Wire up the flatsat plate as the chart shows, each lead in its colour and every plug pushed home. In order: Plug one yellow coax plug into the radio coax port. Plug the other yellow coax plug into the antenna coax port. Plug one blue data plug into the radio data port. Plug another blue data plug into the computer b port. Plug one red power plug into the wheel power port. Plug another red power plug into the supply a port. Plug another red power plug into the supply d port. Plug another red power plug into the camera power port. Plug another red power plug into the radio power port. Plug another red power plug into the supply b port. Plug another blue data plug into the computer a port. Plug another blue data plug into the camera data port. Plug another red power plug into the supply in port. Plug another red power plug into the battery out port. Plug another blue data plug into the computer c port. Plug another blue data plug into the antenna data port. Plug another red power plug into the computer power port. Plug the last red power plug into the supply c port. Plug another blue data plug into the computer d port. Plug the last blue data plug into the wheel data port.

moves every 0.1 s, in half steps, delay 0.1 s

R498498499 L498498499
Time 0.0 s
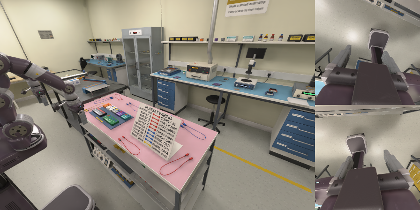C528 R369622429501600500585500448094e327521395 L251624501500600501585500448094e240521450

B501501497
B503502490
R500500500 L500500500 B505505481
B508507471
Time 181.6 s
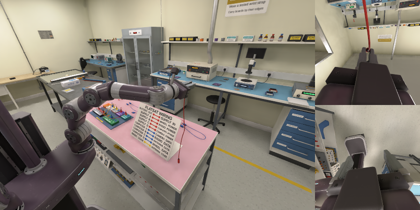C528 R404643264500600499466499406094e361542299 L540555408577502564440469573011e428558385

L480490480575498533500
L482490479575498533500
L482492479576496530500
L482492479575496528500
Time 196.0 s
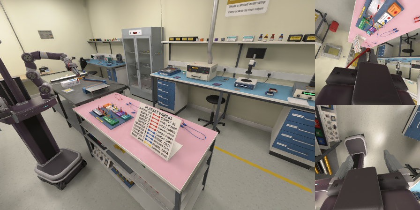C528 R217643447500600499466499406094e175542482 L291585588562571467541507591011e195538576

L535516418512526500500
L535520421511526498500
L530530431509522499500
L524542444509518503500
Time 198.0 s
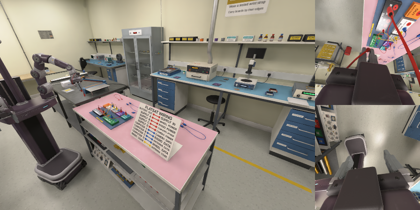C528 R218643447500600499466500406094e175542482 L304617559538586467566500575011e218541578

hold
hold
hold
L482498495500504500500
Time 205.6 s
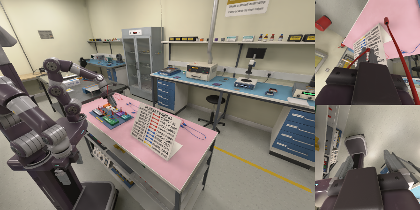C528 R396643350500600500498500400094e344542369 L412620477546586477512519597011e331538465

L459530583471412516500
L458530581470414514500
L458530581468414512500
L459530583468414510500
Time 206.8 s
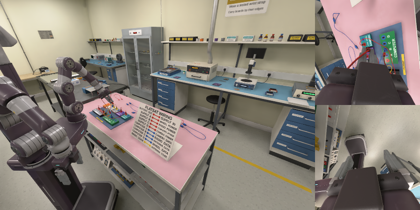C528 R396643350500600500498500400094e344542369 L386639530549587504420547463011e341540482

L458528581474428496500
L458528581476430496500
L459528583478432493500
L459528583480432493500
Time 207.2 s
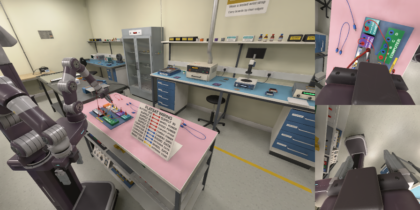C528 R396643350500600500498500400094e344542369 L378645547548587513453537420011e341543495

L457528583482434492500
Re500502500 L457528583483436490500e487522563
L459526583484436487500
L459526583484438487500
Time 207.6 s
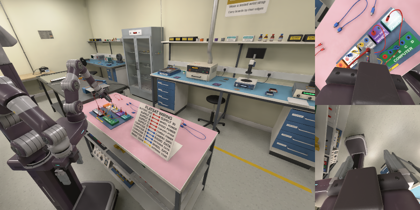C528 R396643350500600500498500400094e344542369 L369651565546586522498525403011e339548509

L458528581486440487500
L459526583488440486500
L458526581490440486500
L459530576492446485500
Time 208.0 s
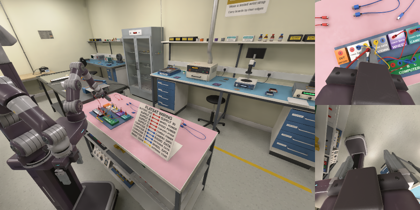C528 R396642350500600500498500400094e344542369 L360657583543584532543512410011e335556520

L464534569494452485500
L475542550495464489500
L485548529499478494500
L495546512
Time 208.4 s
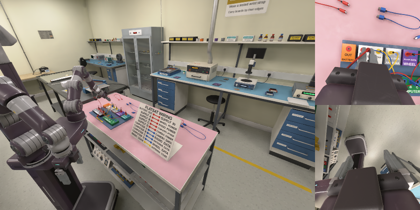C528 R396642350500600500498500400094e344542369 L353665597540582540571501429011e332565529

L499536502
L501522498500500500500
L500508498
L500502498
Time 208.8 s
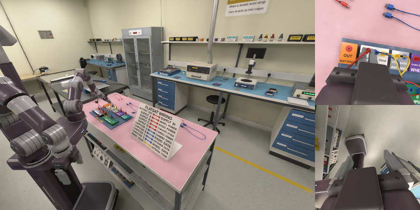C528 R396642350500600499498499400094e344542369 L352673599539582542573500432011e332571533

hold
hold
hold
hold
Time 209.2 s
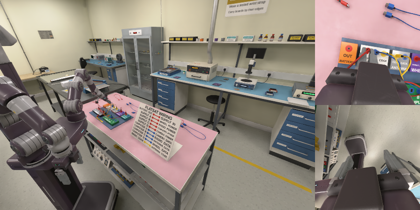C528 R396642350500600499498499400094e344542369 L352674599539582542573500432011e332571533

L501498498
L503498495
hold
hold
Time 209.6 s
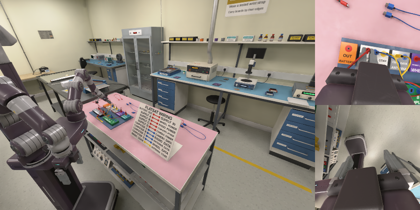C528 R396642350500600499498499400094e344542369 L352674598539582542573500432011e332571533

hold
L497508497
L495520497
L495522497
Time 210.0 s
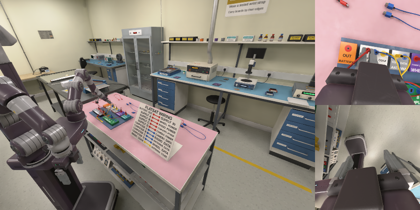C528 R396642350500600499498499400094e344542369 L352674598539582542573500432011e332571533

L498518499
L500512498
L501510498
L501510498
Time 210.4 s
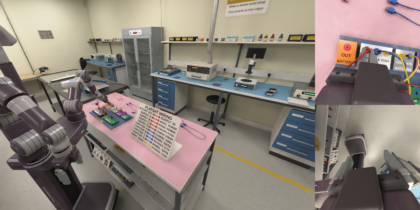C528 R396642350500600499498499400094e344542369 L351679598539582542573500432011e331575535

L500510498
L501508496
hold
hold
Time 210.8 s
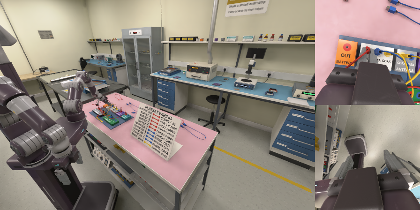C528 R396642350500600499498499400094e344542369 L351680598539582543573500432011e331576535

hold
L501508496
L501512496
L501516496
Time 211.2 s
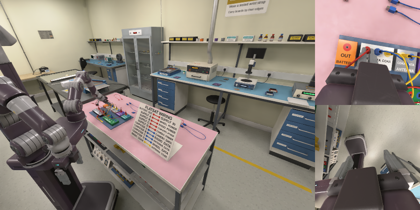C528 R396643350500600499498499400094e344542369 L351681598539582543573500432011e331576535

L501520496
hold
L501512496
hold
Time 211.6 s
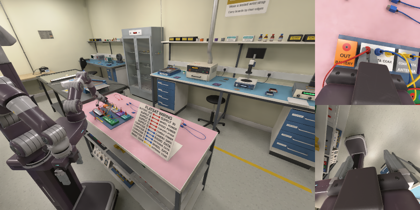C528 R396643350500600500498500400094e344542369 L351682598539581543573500432011e331578536

hold
hold
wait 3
L501506496
L501502496496498501515
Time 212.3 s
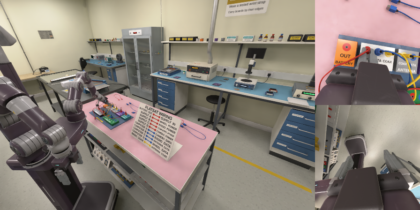C528 R396643350500600500498500400094e344542369 L351682598539581543573500432011e331578536

L501500496498498500513
hold
hold
L500496498
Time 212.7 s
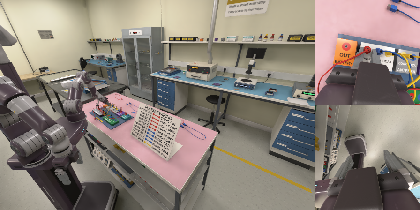C528 R396642350500600499498499400094e344542369 L351682598539582543574500433024e331577536

L497488495
L491478488
L484464479
L479452474
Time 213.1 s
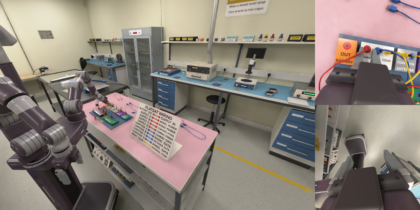C528 R396642350500600499498499400094e344542369 L350680597539582543574500433024e331575535

L474444471
L474442469
L474444469
L476448471
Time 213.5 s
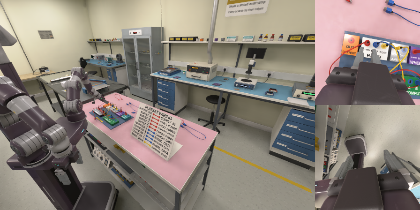C528 R396642350500600499498499400094e344542369 L345669592539582543574500433024e328565528

L482462478498502500500
L490476484
L496488493
L499494496
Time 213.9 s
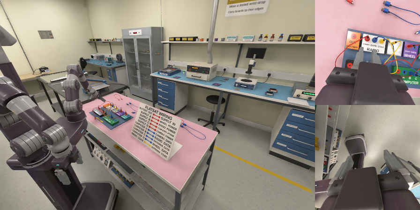C528 R396642350500600499498499400094e344542369 L341661587539582542574500432024e326559522

L500498498
hold
hold
R501494498 L500492498
R501484498e500484500 L500482498e500484500
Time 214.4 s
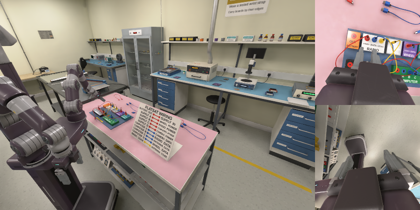C528 R396642350500600499498499400094e344542369 L341661587539582542574500432024e326558522

R500474498e502472500 L501472498e500472502
R500466498e502462500 L501462498e500462502
R500456498e498458500 L500454498e501458498
R501446498e494456501 L500444498e500452494
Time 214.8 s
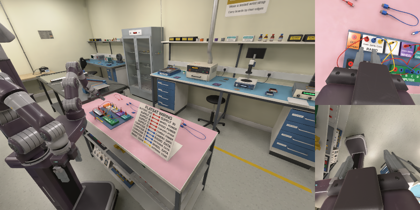C528 R396637350500600499498499400094e344537369 L341655587539582542574500432024e326553522

R501450498e496458501 L500448498e501454496
R501458498e500458500 L501456498e500458500
R500460498e502458500 L501458498e500460502
R500458498e500458500 L501456498e500458500
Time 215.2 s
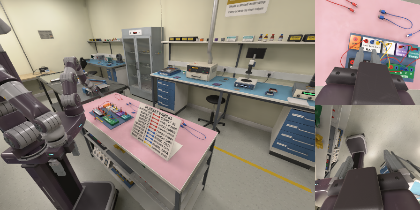C528 R396627350500600499498499400094e343528370 L341645587539582542574500432024e326543521

R501458498e500458500 L500456498e500458500
R501460496e502458500 L500458498e500460502
R499458496e500458500 L500456498e500458500
R500456498e498458500 L501454498e500458500
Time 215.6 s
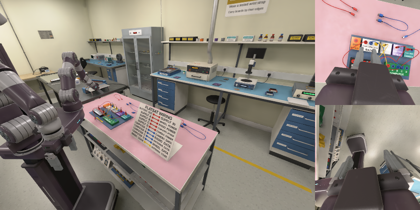C528 R396618350500600499498499400094e343519370 L341636587539582542574500432024e326534521

R501460498e500458500 L501458498e500458500
R501460498e502458500 L500458498e500460502
R500460498e500458500 L500458498e500458500
R500460498e500458500 L501456498e500458500
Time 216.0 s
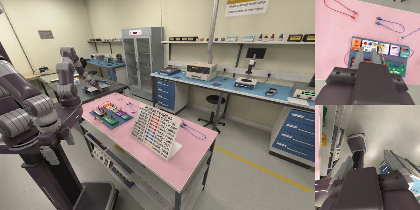C528 R396609350500600499498499400094e343510370 L341627587539582542574500432024e326525521

R501458498e500458500 L501456498e500458500
R501458498e500458500 L500456498e500458500
R501458498e500458500 L500456498e500458500
R500460498e500458500 L501458498e500458500
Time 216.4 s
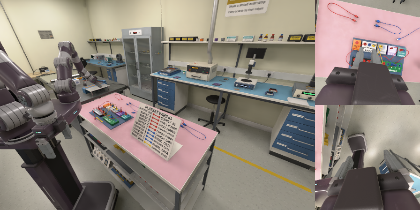C528 R396600350500600499498499400094e343501370 L341618587539582542574500432024e326516521

R500462498e502460500 L501460498e500460502
R501468496e506462499 L501468498e499464504
R501478496e508470498 L500476498e499474504
R501490498 Le499486502
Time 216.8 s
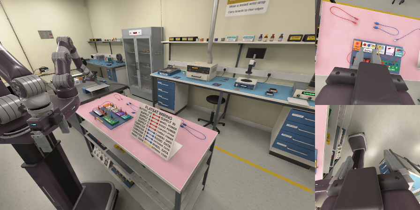C528 R396592350500600499498499400094e343492369 L341610587539582542574500432024e326508521

hold
hold
hold
hold
hold
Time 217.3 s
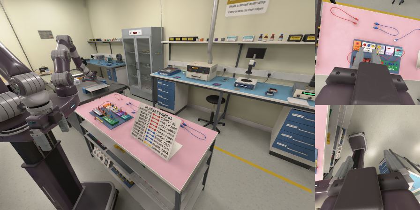C528 R396591350500600499498499400094e344490369 L341609587539582542574500432024e326507522

B497502499
B491506496
B483511491
B475516487
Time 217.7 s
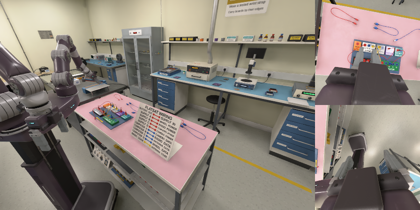C528 R394591350500600500497500400094e342490370 L341608588539582542573500432024e325507523

B468521484
B462526481
B456530478
B451533476
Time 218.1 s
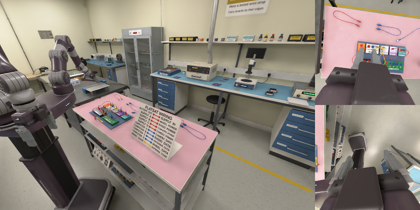C528 R375591357500600500492500400094e327490378 L334609597541582540569500428024e317507531

B448536474
B445539472
B442540471
B441540471
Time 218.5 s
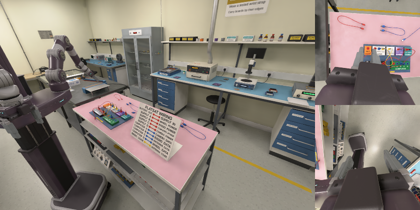C528 R348591370500600500484500401094e303490394 L326609612544582536564500423024e304507547

B442540471
B443539471
B445538473
B449535475
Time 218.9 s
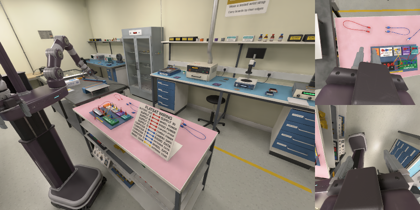C528 R319590386500600499475499403094e277490413 L318609629547582532557500418024e291507566

B453532476
B458529479
R503502494 B464525482
B471520485
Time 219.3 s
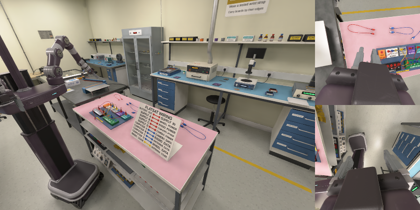C528 R298590400500600499469499405094e257490431 L313609643549582529551500414024e282506583

B478514489
L505496492 B485509493
B493504497
hold
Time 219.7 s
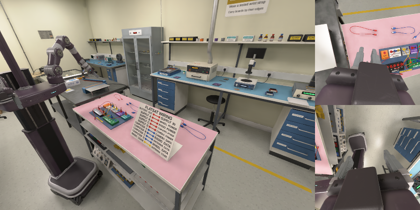C528 R289590407500600499466499406094e247490440 L312609649550582527548500413024e278506591

hold
hold
hold
hold
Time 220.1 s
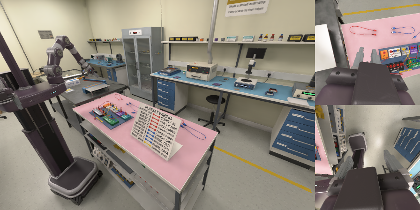C528 R290591406500600499466500406094e247490441 L312609648550582528548500413024e277506591

hold
hold
hold
L504506483494496499527
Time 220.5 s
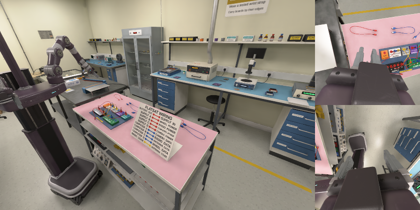C528 R289591407500600499466499406094e247490441 L312609649550582528548500413024e277506591

L506516468483490496500
L507532444471482495500
L510546423460474492500
L511556410454470494500
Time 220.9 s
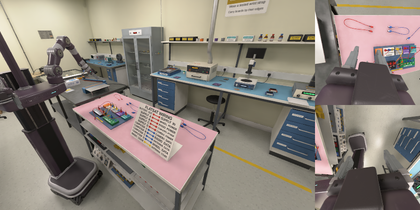C528 R290591407500600499466499406094e247490441 L313614641550584520557485419051e278507592

L514558403449470494500
L513558402447468498500
L512560400446468501500
L513558402448470504500
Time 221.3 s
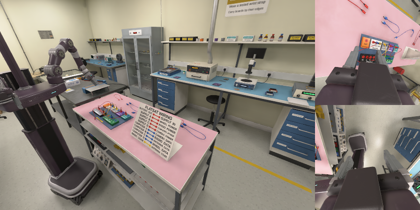C528 R290591406500600499466499406094e247490441 L316627621550586499572457446051e281512596

L513558402448470507500
L510558401449472509500
L510558401448472512500
L512556403450474515500
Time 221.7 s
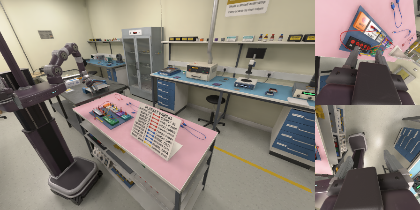C528 R290591407500600499466499406094e247490441 L319640600548585477583448482051e287522602

L510556404452476518500
L510556404456478521500
L510556404457480522500
L508556405460482526500
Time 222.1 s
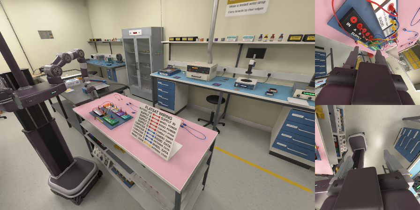C528 R290591407500600499466499406094e247490441 L322653579542579456590460514051e296537606

L506556406463484528500
L508556408469488529500
L506556409473492529500
L506556420480496525500
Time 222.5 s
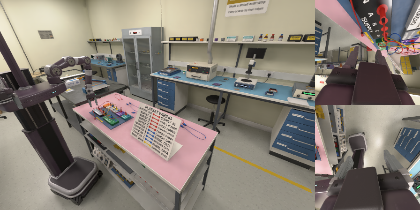C528 R290591407500600499466499406094e247490441 L324666559532573440594486532051e309554604

L507554436486498519500
L505544459492498510500
L502532477498500504500
L501518490
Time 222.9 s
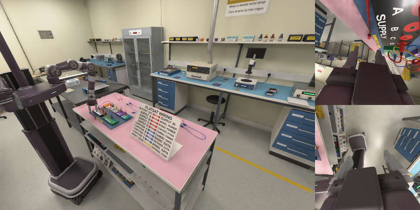C528 R290591406500600499466499406094e247490441 L325677547524570433594501534051e319568597

L500508496
hold
hold
L500498500
hold
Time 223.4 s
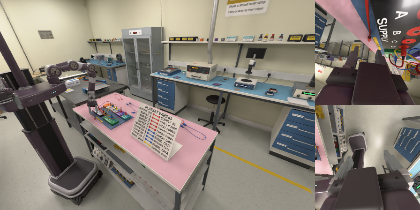C528 R290591406500600499466499406094e247490441 L325679547524571433594500534051e321571596

hold
hold
hold
L497498499
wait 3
L500510493500494500473
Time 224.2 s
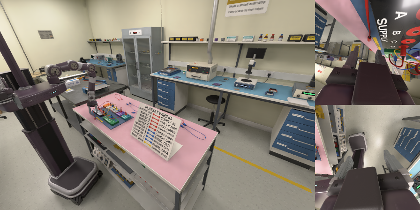C528 R290591406500600499466499406094e247490441 L325679547524571433594500534051e320571596

L503522486500490500500
L504530481502488499500
L506534480502488499500
L502532485500492500500
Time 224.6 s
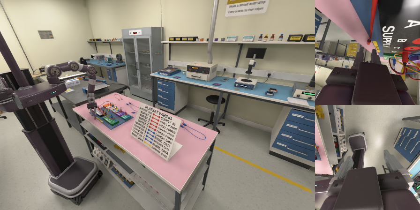C528 R290591406500600499466499406094e247490441 L326684544528571435592500540024e321576595

L500524493500496500500
L497514499
hold
L497500499
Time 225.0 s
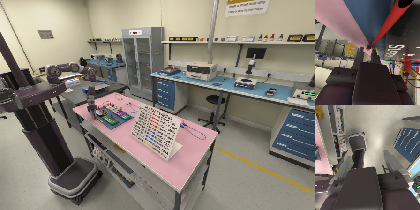C528 R290591406500600499466499406094e247490441 L326689543530571436590500543024e321582593

hold
L495498496
L492498495
L488498493
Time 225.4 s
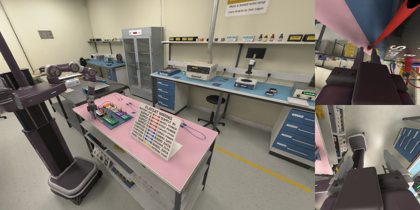C528 R290591406500600499466499406094e247490441 L326689542530571436591500543024e320582593

L483498492
L483498492
L483498492
L482500490
